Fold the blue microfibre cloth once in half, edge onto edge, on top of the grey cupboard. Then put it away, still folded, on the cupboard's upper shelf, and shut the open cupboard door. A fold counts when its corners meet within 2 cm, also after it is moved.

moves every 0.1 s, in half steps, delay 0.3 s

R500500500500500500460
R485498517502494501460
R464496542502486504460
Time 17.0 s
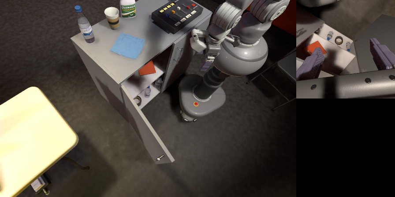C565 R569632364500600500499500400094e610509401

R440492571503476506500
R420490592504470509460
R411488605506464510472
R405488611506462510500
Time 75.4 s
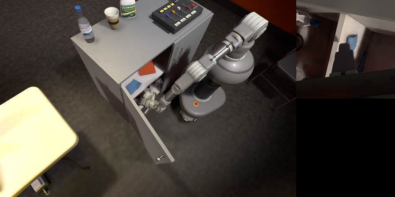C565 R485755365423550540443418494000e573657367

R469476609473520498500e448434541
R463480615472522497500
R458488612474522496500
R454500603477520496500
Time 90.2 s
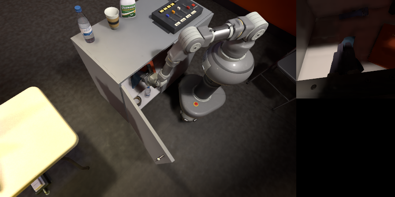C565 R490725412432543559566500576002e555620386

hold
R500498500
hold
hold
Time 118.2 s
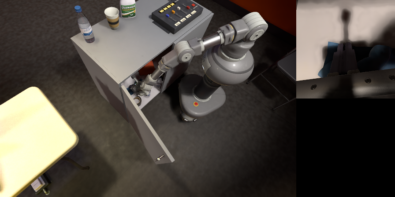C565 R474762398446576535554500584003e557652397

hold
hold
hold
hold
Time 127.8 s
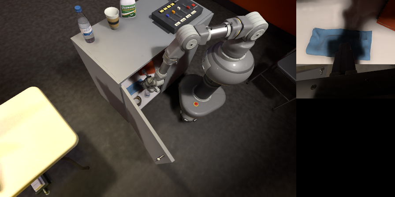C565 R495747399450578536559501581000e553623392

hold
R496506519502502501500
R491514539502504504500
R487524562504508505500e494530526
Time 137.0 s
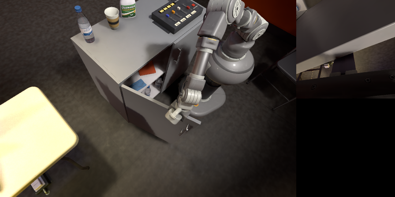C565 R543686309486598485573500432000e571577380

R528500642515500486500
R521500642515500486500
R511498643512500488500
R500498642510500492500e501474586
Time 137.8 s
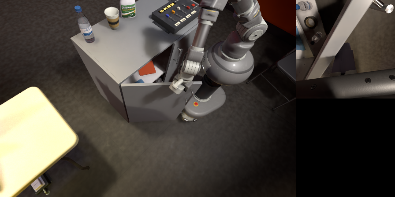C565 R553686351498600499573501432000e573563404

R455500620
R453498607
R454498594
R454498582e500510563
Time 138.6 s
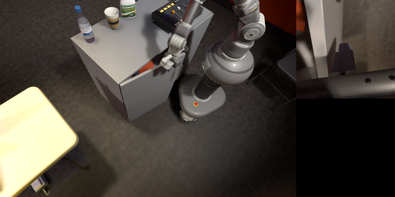C565 R542686389500600500573500432000e575561430

R471500538
R475498531
R478498526
R481498521
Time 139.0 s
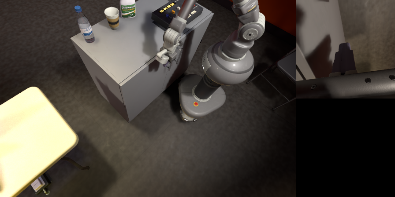C565 R535686399500600500573500432000e575563437

R484500516
R487500514
R489500510
R493500508
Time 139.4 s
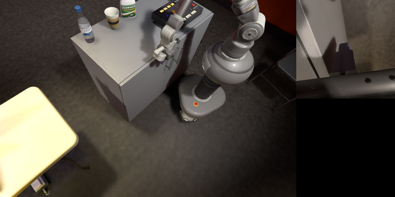C565 R531686404500600500573500432000e574564440

R495498504
hold
hold
hold
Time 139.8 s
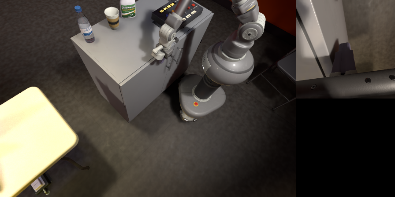C565 R530686405500600500573500432000e574565441

R520488482
R540474463500500500540
R559450447500500500540
R564428442500500500540
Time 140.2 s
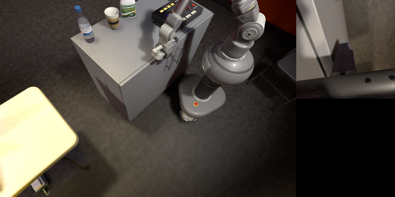C565 R530686406500600500573500432000e574565441

R559412447500500500540e562436481
R553402452501500498540
R544406461501500498540
R537418468501500498540
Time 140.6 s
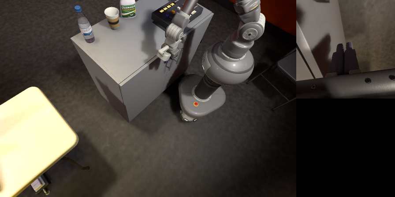C565 R538678398499600500573501432017e579558437

R524446479500500500527
R513472489
R505490496
R503496499499500497500
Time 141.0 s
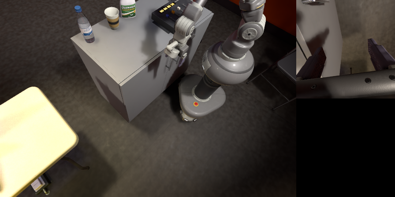C565 R545663391499600501573501432094e590549434

R500498500
hold
hold
hold
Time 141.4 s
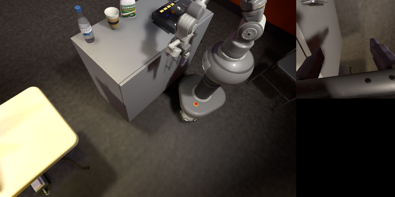C565 R546661390500600501573501432094e593547434

hold
hold
hold
hold
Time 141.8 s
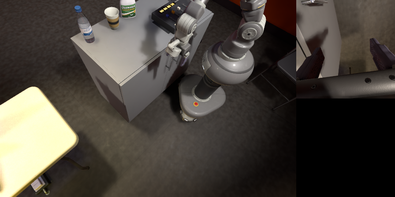C565 R546661390500600500573500432094e592547434

hold
hold
hold
hold
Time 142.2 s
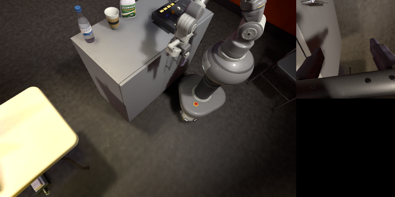C565 R546661390500600500573500432094e592547434

hold
hold
hold
hold
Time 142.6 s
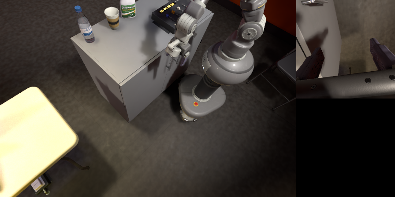C565 R546661390500600500573500432094e592547434

hold
hold
hold
hold
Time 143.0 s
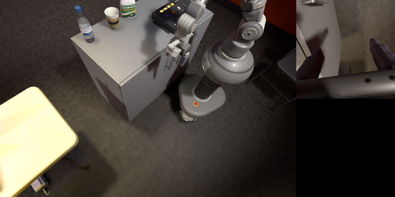C565 R546661390500600500573500432094e592547434

done
